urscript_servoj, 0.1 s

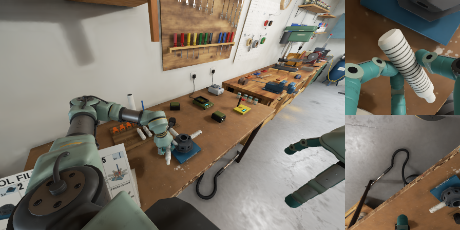R joints 110 31 -73 117 -110 133 133, 366 -115 374, 0 0 -100, 0 100 0, 142, tips 0 -82 147, 71 41 147, -71 41 147. L joints 82 72 -97 130 -136 87 -15, 394 329 94, 18 -3 -98, 62 -78 14, 17, tips 0 25 146, 5 -11 139, -5 -11 140. Torso joints 449. Base. Head 38 36. Camera 95 55 630, 64 50 -59, 61 -79 0
servoj([1.9219, 0.5475, -1.2768, 2.0404, -1.9266, 2.3216, 2.3241]) # right
rq_move(0) # right
set_thumb([0.000, -0.082, 0.147]) # right
set_index([0.071, 0.041, 0.147]) # right
set_middle([-0.071, 0.041, 0.147]) # right
servoj([1.4263, 1.2513, -1.6923, 2.2637, -2.3719, 1.5267, -0.2697]) # left
rq_move(224) # left
set_thumb([0.000, 0.025, 0.146]) # left
set_index([0.005, -0.011, 0.139]) # left
set_middle([-0.005, -0.011, 0.140]) # left
set_torso([0.449])
set_base([0.000, 0.000, 0.0000])
set_head([0.6606, 0.6296])

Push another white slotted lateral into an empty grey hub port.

servoj([1.9228, 0.5466, -1.2760, 2.0403, -1.9259, 2.3222, 2.3248]) # right
servoj([1.4917, 1.1852, -1.7814, 2.2973, -2.4034, 1.4945, -0.5778]) # left
set_thumb([0.000, -0.010, 0.125]) # left
set_index([-0.017, 0.010, 0.117]) # left
set_middle([0.018, 0.010, 0.117]) # left
